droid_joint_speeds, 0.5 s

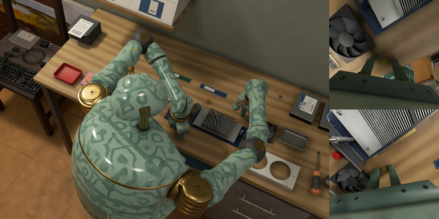R joints 87 7 -74 50 103 -108 -101, 643 -81 16, 0 1 -100, 5 100 1, 25. L joints 108 21 -114 125 104 -81 102, 366 65 17, -1 0 -100, -42 -91 0, 48. Torso joints 218. Base. Camera -265 -467 1419, 40 39 -83, 73 -69 2

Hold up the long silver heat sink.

[0.17, 0.18, -0.12, 0.56, 0.36, -0.25, 1.65, 0.77, 0.16, 0.27, 0.19, -0.05, 0.38, -0.21, -1.10, 0.57, 0.000, 0.000, 0.000, 0.000]
